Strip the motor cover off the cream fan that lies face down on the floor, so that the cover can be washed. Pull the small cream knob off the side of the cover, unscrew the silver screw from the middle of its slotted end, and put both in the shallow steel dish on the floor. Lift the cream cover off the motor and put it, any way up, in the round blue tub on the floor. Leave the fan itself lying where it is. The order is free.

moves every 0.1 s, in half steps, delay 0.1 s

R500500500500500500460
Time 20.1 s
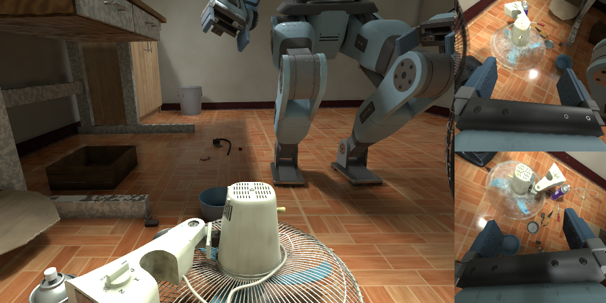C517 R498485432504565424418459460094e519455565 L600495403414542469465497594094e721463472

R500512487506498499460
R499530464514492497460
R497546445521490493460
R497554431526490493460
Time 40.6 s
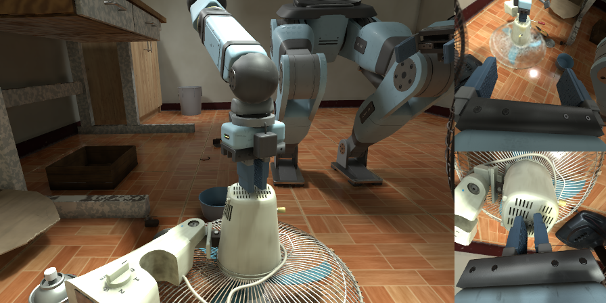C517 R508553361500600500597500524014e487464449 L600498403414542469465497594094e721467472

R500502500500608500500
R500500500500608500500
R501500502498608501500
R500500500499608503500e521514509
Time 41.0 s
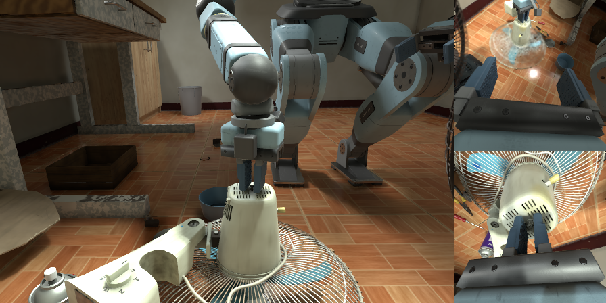C517 R508553361500600500583500444014e493468452 L600498403414542469465497594094e721467472

R500502500500610500500
R499500498500610500500
R502500499500608500500
R500500500500592500486
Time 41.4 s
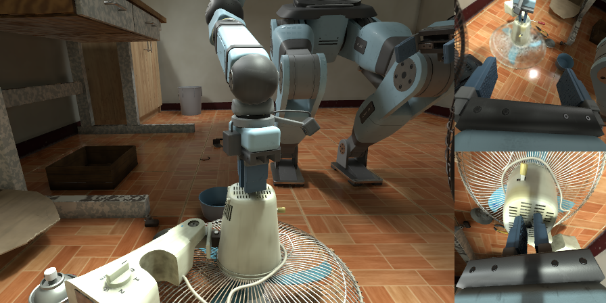C517 R508553361500600500514500401014e499471453 L600498403414542469465497594094e721467472

R501500502500516500500
R502498499498434501500
R499498498498396501500e465484490
R499498498500390500500
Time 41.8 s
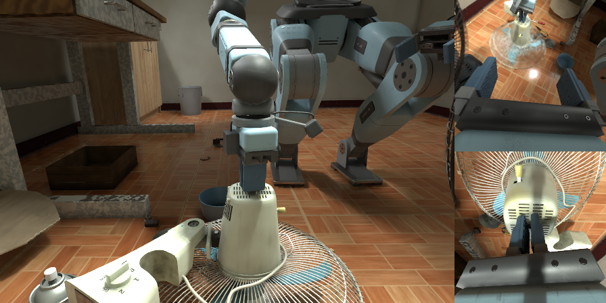C517 R508553361500600500540500408007e497470453 L600498403414542469465497594094e721467472

R502498499502390499500
R502498499500390500500
R501498497500390500500
R502498499500390500500
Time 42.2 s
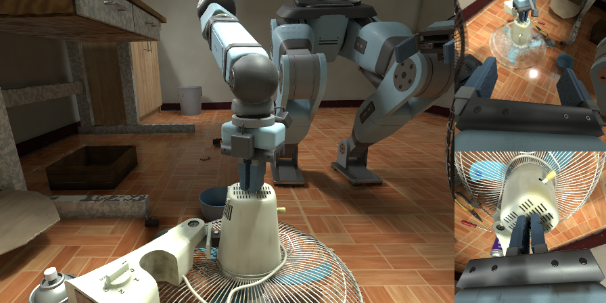C517 R508553361499600500595501469007e491466451 L600498403414542469465497594094e721467472

R502498499500392500500
R501498497500392500500e473480483
R502498499502390499500
R502498499501392497500
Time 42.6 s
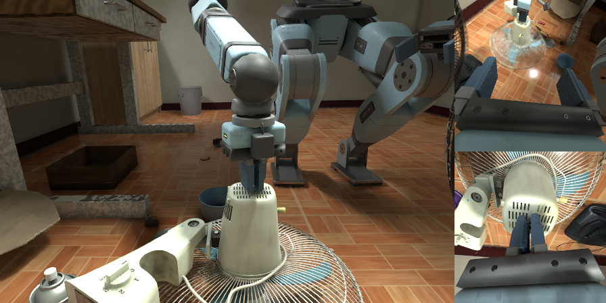C517 R508553361499600500587500549007e485462447 L600498403414542469465497594094e721467472

R502498499499392498500
R502498499500390500500
R502498499500390500500
R502498499500392500500
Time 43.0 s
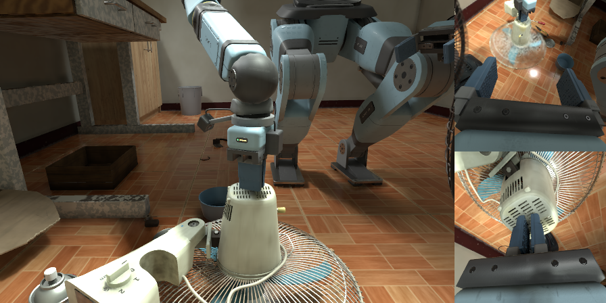C517 R508553361499600500522500598007e482459445 L600498403414542469465497594094e721467472

R502498499500392500500
R502498499502390499500
R502498499502392499500
R502498499500392500500
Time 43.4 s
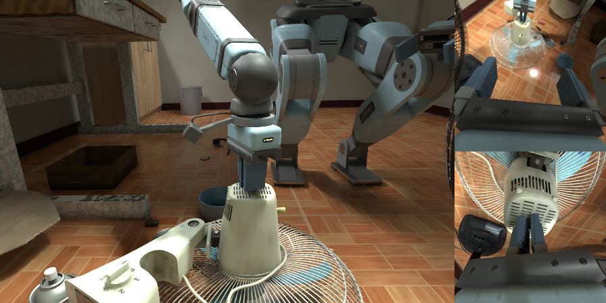C517 R508553361499600501443499582007e480455442 L600498403414542469465497594094e721467472

R502498499499390498500
R502498499501392497500e489480483
R502498499500392500500
R502498499500398500500
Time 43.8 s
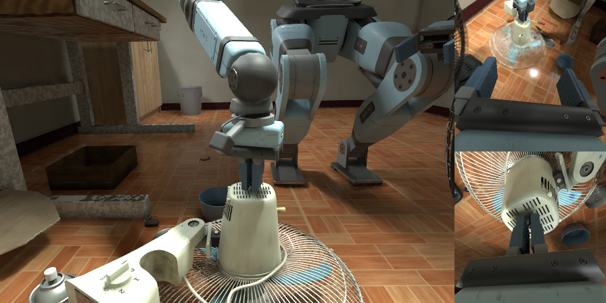C517 R508553361499600500401499512007e477452438 L600498403414542469465497594094e721467472

R502498499500436500500
hold
hold
hold
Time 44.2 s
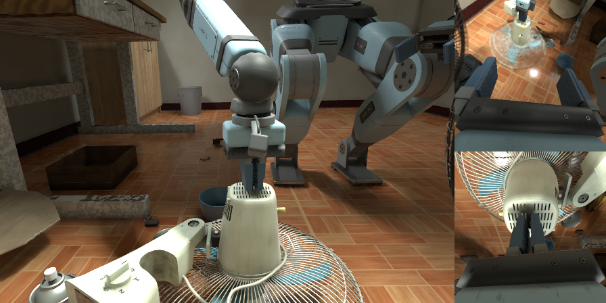C517 R508553361499600500401499484007e477451437 L600498403414542469465497594094e721467472

R502498499499546498510
R502498499499592498507
R502498499500610500500
R500498500500610500500
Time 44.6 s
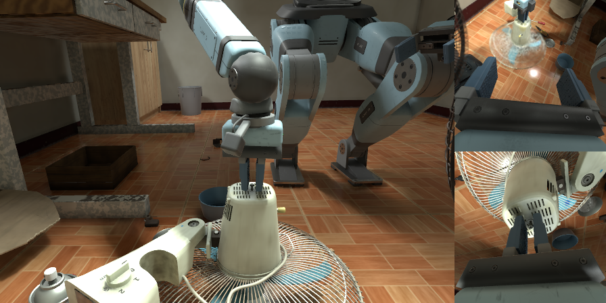C517 R509552360500600500407500538014e478453439 L600498403414542469465497594094e721467472

R498500501500610500500
R500500500500608500500e507512510
R501502502501608502500
R498500501500608500500
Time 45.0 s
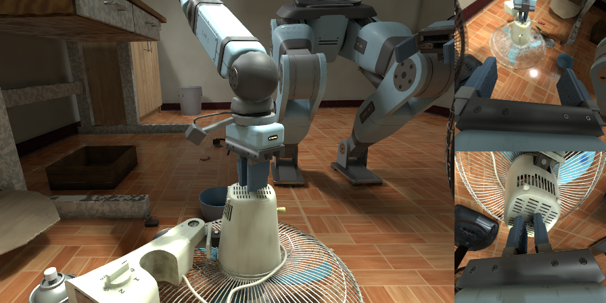C517 R509552361500600500466500594014e480456442 L600498403414542469465497594094e721467472

R498500501498608501500
R500500500500608500500
R502500499500608500500
R500502500500608500500
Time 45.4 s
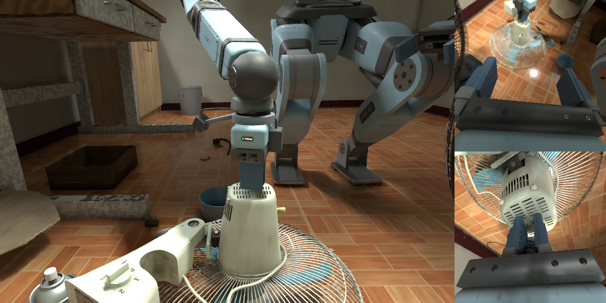C517 R509552361500600500546500589014e483460446 L600498403414542469465497594094e721467472

R500500500500608500500
R500500500500608500500e515514510
R500500500501606502500
R498500501501606502500
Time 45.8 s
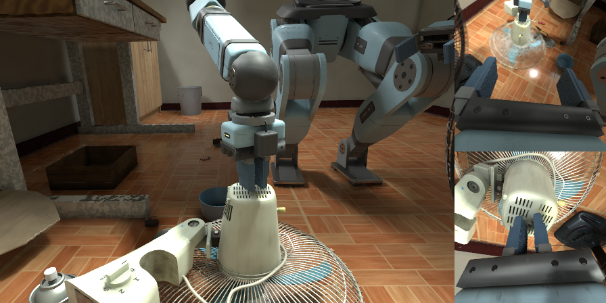C517 R508552361500600501596500526014e486463448 L600498403414542469465497594094e721467472

R500500500498608501500
R500500500498608501500
R500502500500608500500
R500500500500608500500
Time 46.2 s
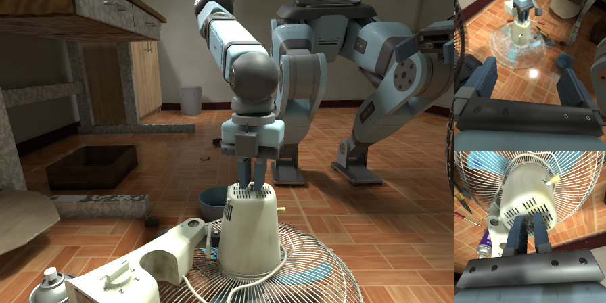C517 R508552361500600500585500447014e492467451 L600498403414542469465497594094e721467472

R501500502500606500500e522514511
R500500500498606501500
R501500497498608501500
R500500500500608500500
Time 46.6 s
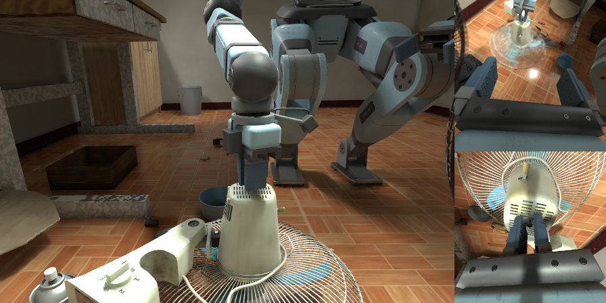C517 R509552361500600500518500402014e498471454 L600498403414542469465497594094e721467472

R500500500500606500500
R500500500500608500500e531510506
R500500500500608500500
R500500500501606502500
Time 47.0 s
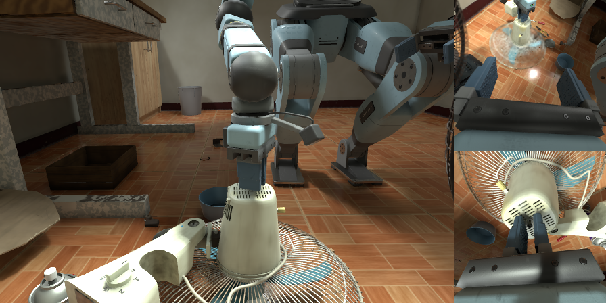C517 R508552361500600500440500420014e506473455 L600498403414542469465497594094e721467472

R501500502501608502500
R500500500498600501500
R500500500498562501500
R502500499
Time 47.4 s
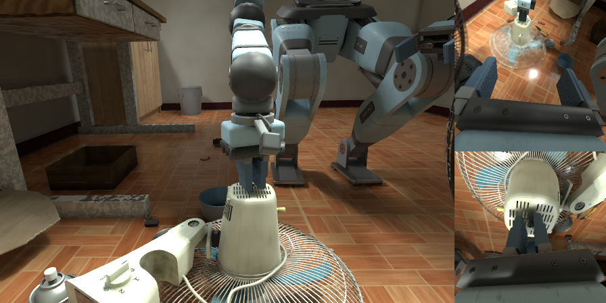C517 R508552361500600500403500475014e513475456 L600498403414542469465497594094e721467472

hold
R499500498500498500486
hold
R500500500500500500500
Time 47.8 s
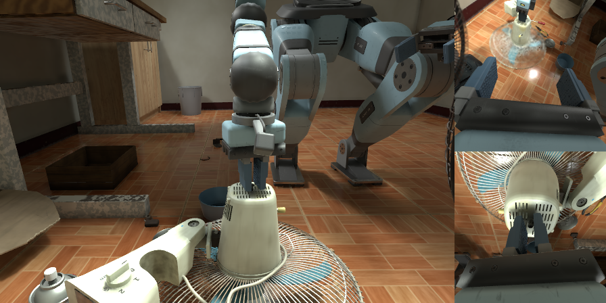C517 R508553361500600500403500476009e514475456 L600498403414542469465497594094e721467472

hold
hold
hold
R500500500500454500500e475496500
R500500500500408500500
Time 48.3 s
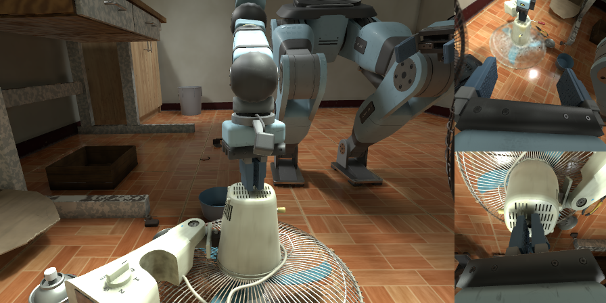C517 R509553361500600500404500472008e511474456 L600498403414542469465497594094e721467472

R500500500500394500500
R500500500500392500500
R500500500502392499500
R500500500502392499500e459486491
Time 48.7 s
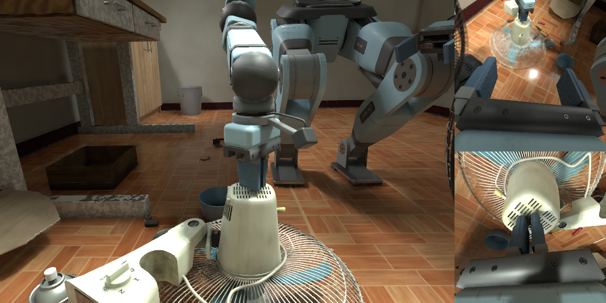C517 R509552361500600500454500411008e503473455 L600498403414542469465497594094e721467472

R500500500500392500500
R500500500500392500500
R499500498500392500500
R499498498500392500500
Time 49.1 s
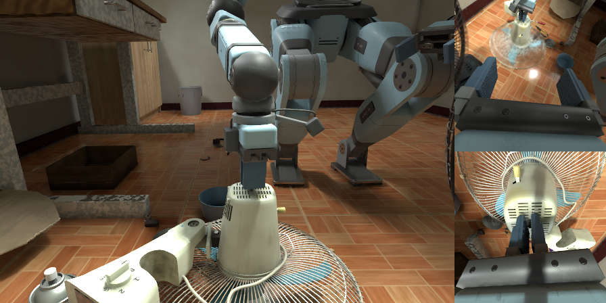C517 R509552361500600500535500406008e496470453 L600498403414542469465497594094e721467472

R500498500500392500500
R502498499500392500500
R501498497500392500500
R501498497500392500500e472478481
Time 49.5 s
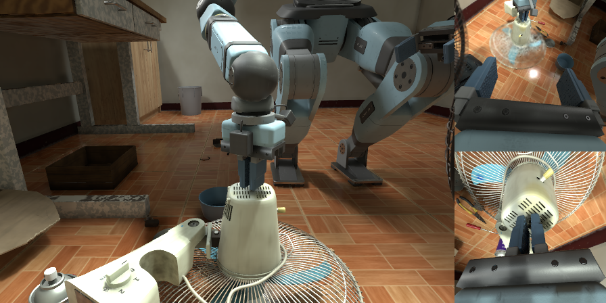C517 R508552361500600500593500462008e490466451 L600498403414542469465497594094e721467472

R501498497500392500500
R501498497500392500500
R502498499500392500500
R502498499500392500500
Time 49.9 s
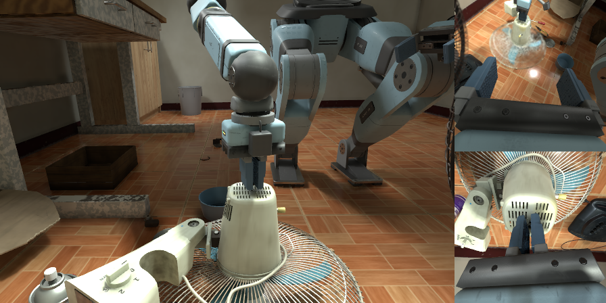C517 R508552361500600500591500542008e484462448 L600498403414542469465497594094e721467472

R502498499500392500500
R502496499500392500500
R502496499500392500500
R502496499502392499500
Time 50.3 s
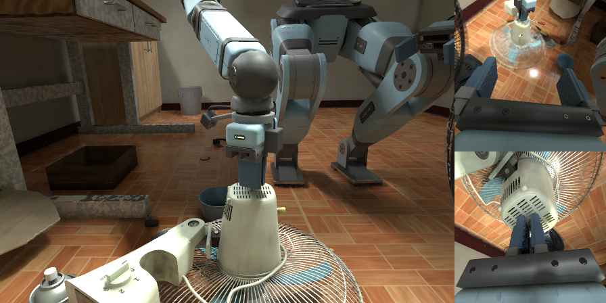C517 R508552361500600500530500595007e481458445 L600499403414542469465497594094e721467472

R502496499502392499500
R502496499500392500500
R500496500500392500500
R500498500500394500500e487480484
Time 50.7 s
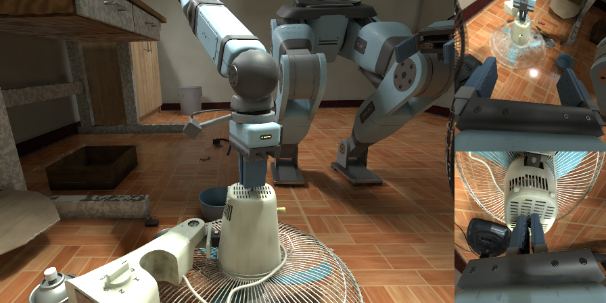C517 R508552361499600500450499587007e478455442 L600498403414542469465497594094e721467472

R502500499499394498500
R500500500502392499500
R498500501500392500500
R504498498500400496500
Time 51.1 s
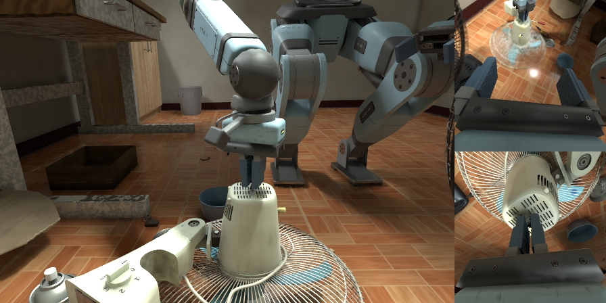C517 R509551361499600500402499522007e477451439 L600499403414542469465497594094e721467472

R497500499500438500500
R500498500500478500500
hold
R498500501
